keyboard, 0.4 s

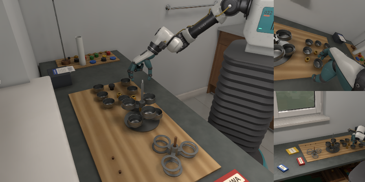R 18 434 831, -1 98 -18, -100 -1 -3, 65, tips 15 7 124, 24 87 126, 6 87 125, -10 40 66, -21 39 59. Base. Camera 1320, 0 52 85, 100 0 0

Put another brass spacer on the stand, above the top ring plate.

> a4 f3 s6 x1 B 2 0 0.0
